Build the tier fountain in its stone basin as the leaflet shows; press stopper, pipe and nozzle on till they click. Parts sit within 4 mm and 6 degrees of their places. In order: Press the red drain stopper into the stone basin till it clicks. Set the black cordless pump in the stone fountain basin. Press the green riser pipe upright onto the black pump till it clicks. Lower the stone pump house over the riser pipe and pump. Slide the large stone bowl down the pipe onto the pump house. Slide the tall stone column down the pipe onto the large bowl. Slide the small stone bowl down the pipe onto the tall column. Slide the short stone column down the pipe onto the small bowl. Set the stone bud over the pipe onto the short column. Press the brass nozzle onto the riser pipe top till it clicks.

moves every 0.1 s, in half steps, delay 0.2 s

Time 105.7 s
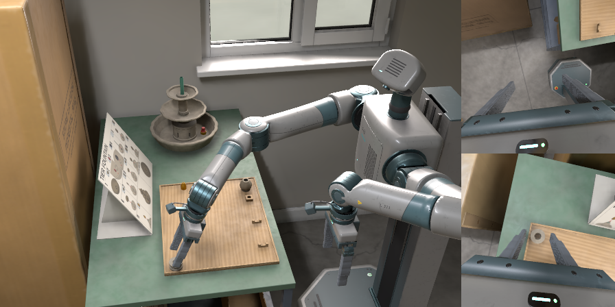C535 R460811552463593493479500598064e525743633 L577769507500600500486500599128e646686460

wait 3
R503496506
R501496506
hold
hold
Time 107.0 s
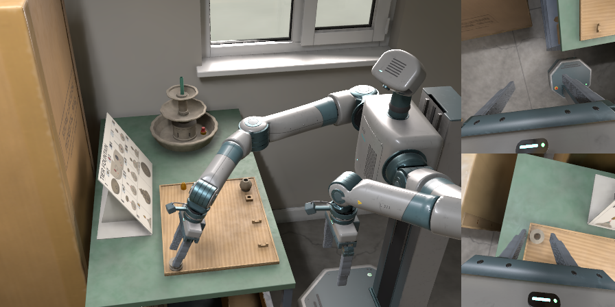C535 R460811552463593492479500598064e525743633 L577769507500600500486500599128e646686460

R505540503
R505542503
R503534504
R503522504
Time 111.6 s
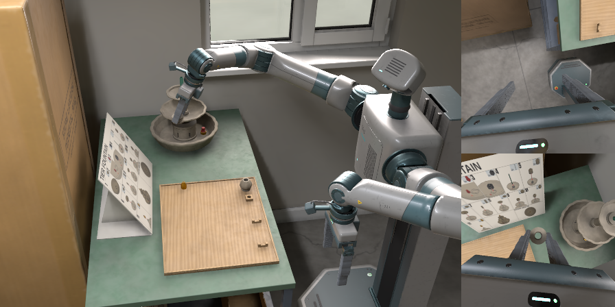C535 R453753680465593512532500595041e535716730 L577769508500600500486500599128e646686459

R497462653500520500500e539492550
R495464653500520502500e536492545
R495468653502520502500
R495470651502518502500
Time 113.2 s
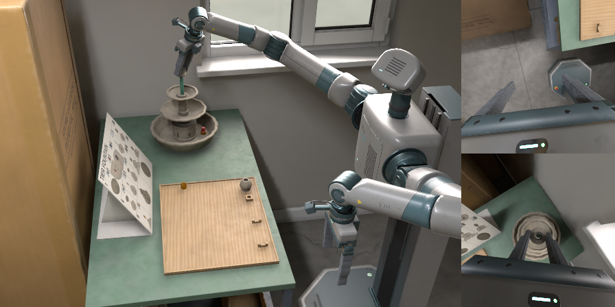C535 R450743745468593519554501584041e549713747 L577769508500600500486500599128e646686459

hold
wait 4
R501498496
hold
R503498495
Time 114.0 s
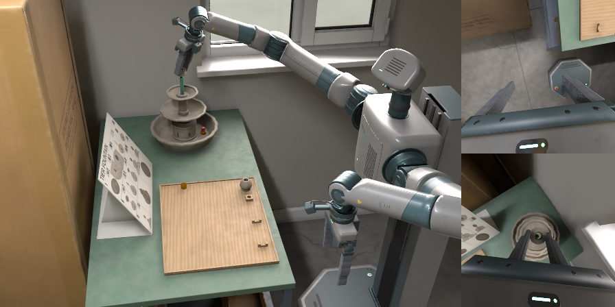C535 R450743747468593520554501584041e549714747 L577769508500600500486500599128e646686459

R504498497
hold
hold
R502510500500502500500
R502522500
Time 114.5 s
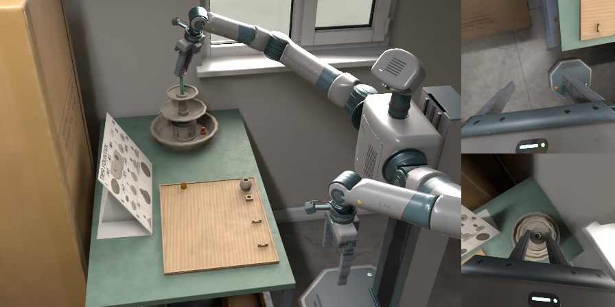C535 R450743746468593520554500584041e549714747 L577769508500600500486500599128e646686459

R502534500
R502542500502500500500
R504554499
R504566499
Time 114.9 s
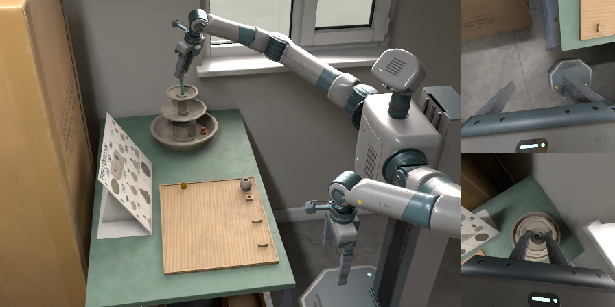C535 R450747746468593520554500584041e550716748 L577769508500600500486500599128e646686459

R504574501
R504578499
R502568500498500500500
R502554500498500500523
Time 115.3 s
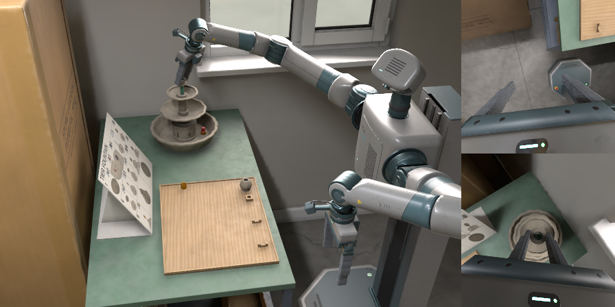C535 R450757746469593521554499584041e551721751 L577769508500600500486500599128e646686459

R502532500
hold
hold
hold
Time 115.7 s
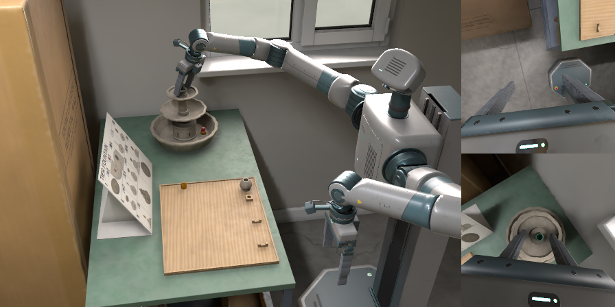C535 R450766746469593520554500584064e552724752 L577769508500600500486500599128e646686459

hold
R509480494e500486498
R520462487
R540446463
R561444437
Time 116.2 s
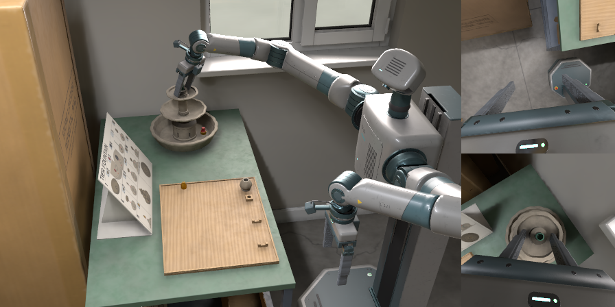C535 R451765746469593520554500584064e552723752 L577769508500600500486500599128e646686459

R578462410
R588484394500500500508
R592510383502500500500
R593526379
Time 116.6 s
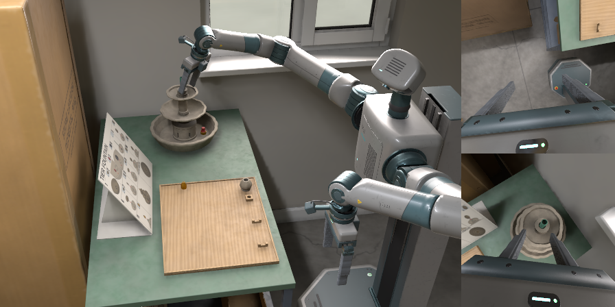C535 R460758736468593520554500584069e556721755 L577769508500600500486500599128e646686459

R591538377e503508504
R591544377
R589550378
R589554378498500500500
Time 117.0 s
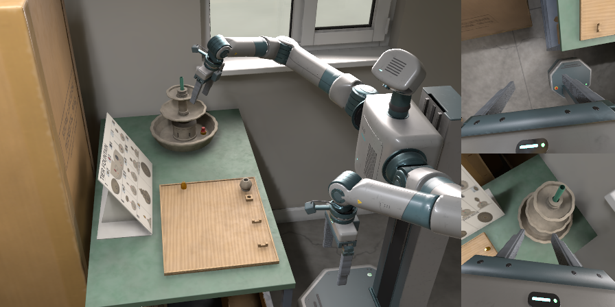C535 R473762717467592522554500584072e557723757 L577769508500600500486500599128e646686459

R588560380
R586562380
R586564382e455512461
R584568383500500498500e445514450
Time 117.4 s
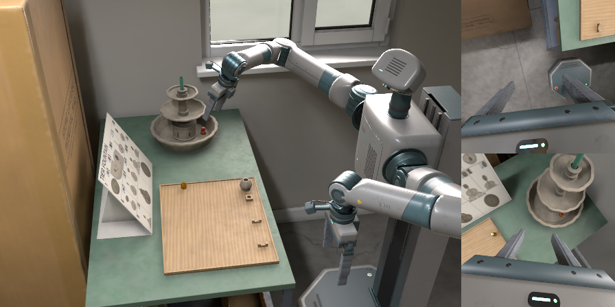C535 R487770699466592521554500584072e554725754 L577769508500600500486500599128e646686459

R584570385e440512441
R582574385500500500500e434518432
R581576387500498500500e430508418
R577578392e431506412
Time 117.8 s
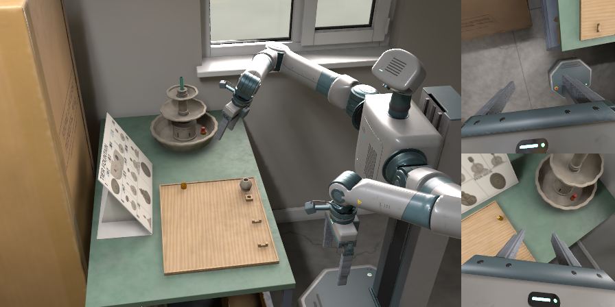C535 R499781680466592522554500584072e545727746 L577769508500600500486500599128e646686460

R573576401e433508412
R565576412e440502409
R551566431500500500500e449506425
R538558449e462514441
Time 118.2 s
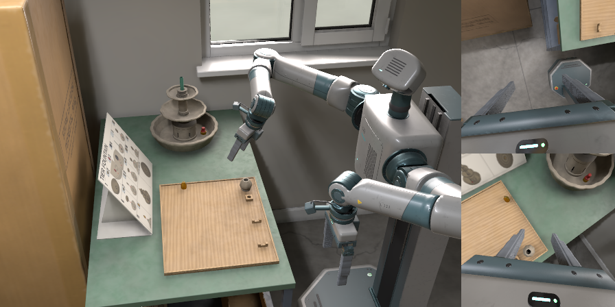C535 R511793664465591522554500584072e534728732 L577769507500600500486500599128e646686459

R525544467e475520460
R517538481
R509528490
R506522497
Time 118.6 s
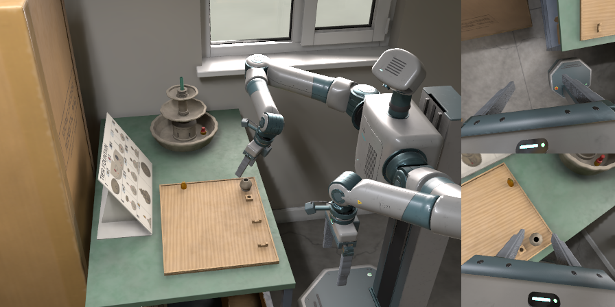C535 R517802655465591522554500584072e529730723 L577769507500600500486500599128e646686459

R504516499
R502512502
hold
hold
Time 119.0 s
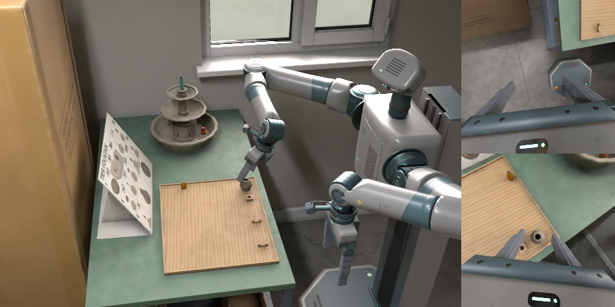C535 R518806654466591522554500584072e528733722 L577769507500600500486500599128e646686459

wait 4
R503500504
hold
hold
hold
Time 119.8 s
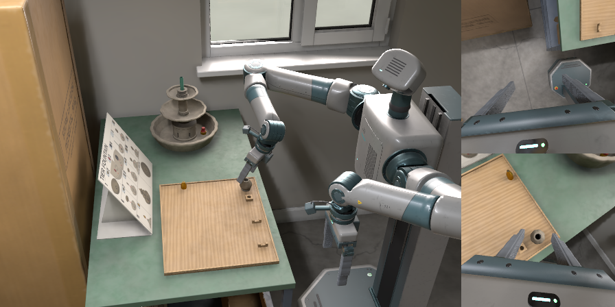C535 R518806654466591522554500584072e529733723 L577769507500600500486500599128e646686459

R500514502
R501530504
R501546504
R503550504
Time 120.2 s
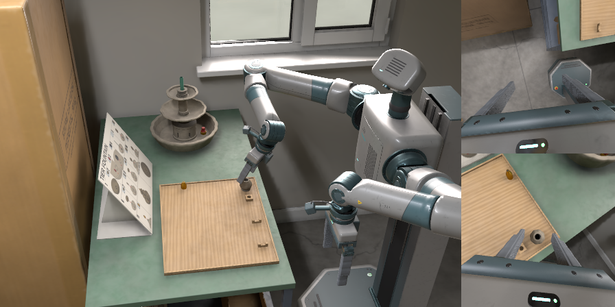C535 R518808655466591522554500584072e529734723 L577769507500600500486500599128e646686459

R503546504
R503538504
R502526502e500514498
R502518502
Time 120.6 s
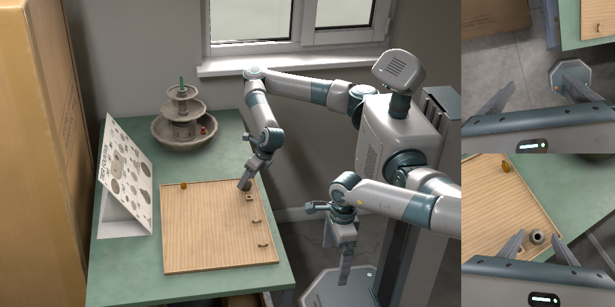C535 R517816655466591522554500584072e529740723 L577769507500600500486500599128e646686459

hold
hold
hold
R502498502500500500460
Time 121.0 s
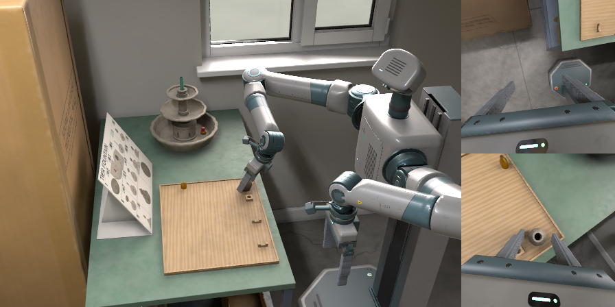C535 R518818655466591522554500584072e529741723 L577769507500600500486500599128e646686459

R502500502500500500460
R502500502500500500460
R500500502500500500460
R500500502500500500490
R500500502500500500490
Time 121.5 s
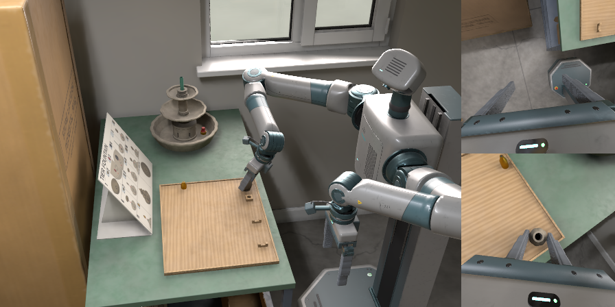C535 R518818655466591522554500584048e529741722 L577769507500600500486500599128e646686459

R500500502500500500490
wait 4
R501480504
R497458509
R487424520498502500500
R476402536e526430544
R463388557500504500500e539424562 Le496500501
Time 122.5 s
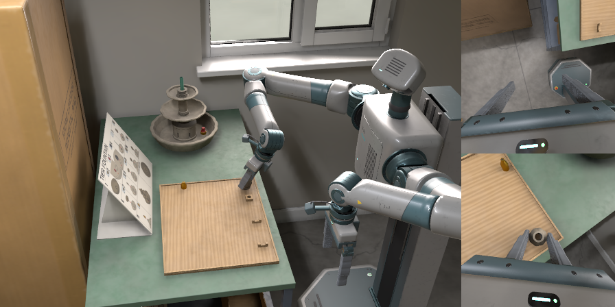C535 R517814656466591522554500584048e529738724 L577769507500600500486500599128e646686459

R451384571500506500500e548424569
R443386582500508500500
R438388589500510500500
R435394594500510500500
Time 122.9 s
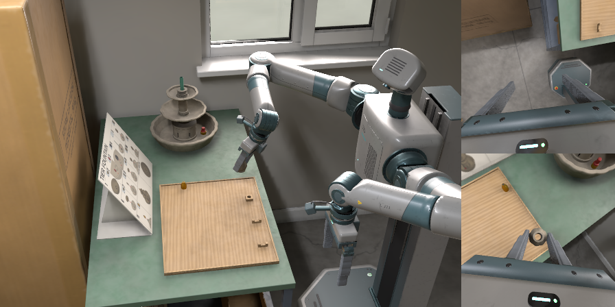C535 R510796665467592522556500583048e536726735 L577769507500600500486500599128e646686459

R433398598500510502500
R431400599500510502500
R432402601500510502500
R430406601500510502500e542470534
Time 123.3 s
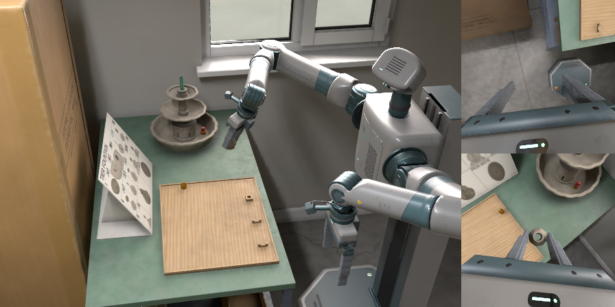C535 R499780680468592524560500580048e545720745 L577769508500600500486500599128e645686459

R428408605502510502500
R426412605502510502500
R425414608500510502500
R425418608500510502500
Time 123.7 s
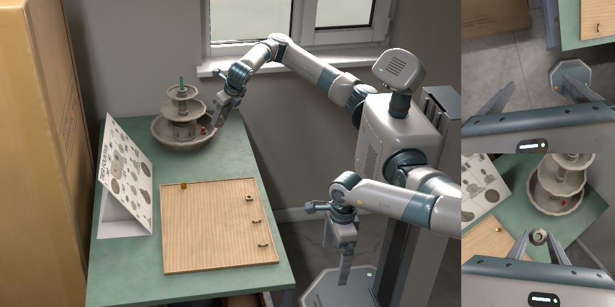C535 R488766696470592526565500576048e552716751 L577769508500600500486500599128e646686459

R423422610500510502500
R421426612502510502500e504480497
R419430613502508502500e498474490
R418434615502508502500
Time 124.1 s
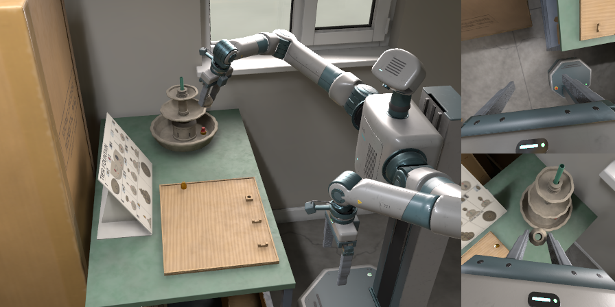C535 R475754713471592527569500573048e554713752 L577769508500600500486500599128e646686459

R418440615502508502500
R423452610503510504500
R429464599503508504500
R443476582503506504500
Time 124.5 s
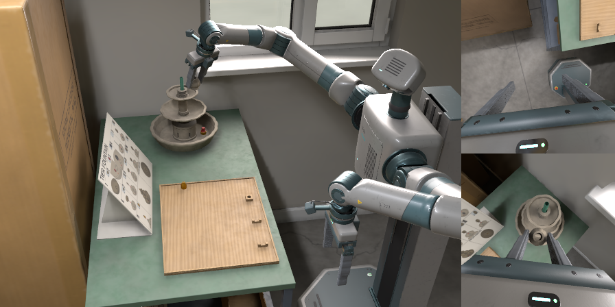C535 R462744731473592528572500570048e552709749 L577769508500600500486500599128e646686459

R452484567
R465492548502502502500
R474496537
R482498523
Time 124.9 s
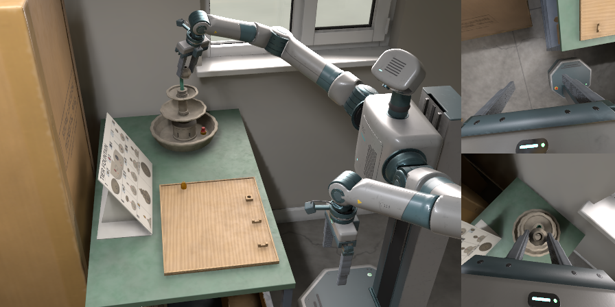C535 R454741743473592529574500568048e549708746 L577769508500600500486500599128e646686459

R487498518
R492500513
R496500511
hold
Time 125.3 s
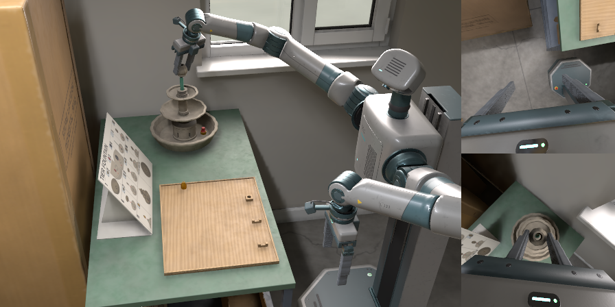C535 R451742746473592530574500567048e548708744 L577769508500600500486500599128e646686459

hold
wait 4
R504496497
hold
hold
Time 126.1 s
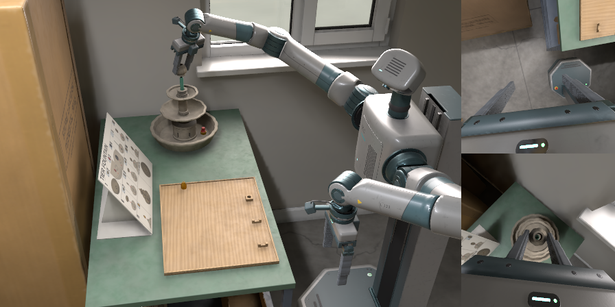C535 R450742747473592530574500567048e548708744 L577769508500600500486500599128e646686459

R502496498
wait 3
R504506499
R504516499
R504528499
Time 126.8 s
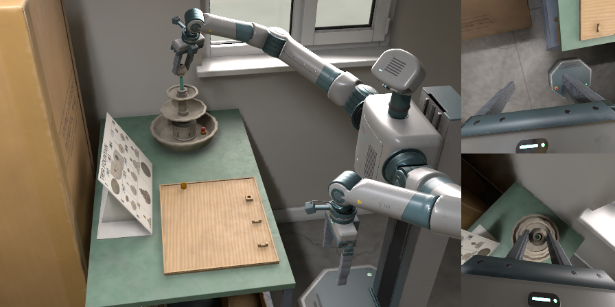C535 R450742746473592530574500567048e548708744 L577769508500600500486500599128e646686459

R504536499
R504542499
R504548499
R502552500
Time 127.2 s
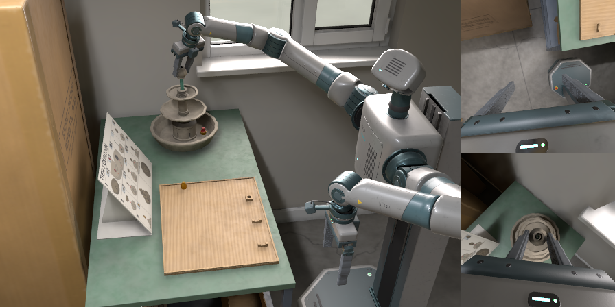C535 R450746746473591530574500567048e548711745 L577769508500600500486500599128e646686459

R502554500
R502550502
R502540502500500500524
R502524500
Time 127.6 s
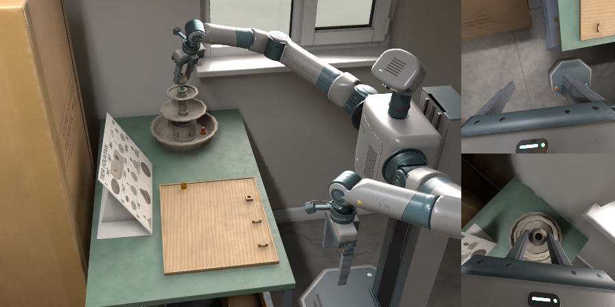C535 R450755746473591530574500567048e549715747 L577769508500600500486500599128e646686459

hold
hold
hold
hold
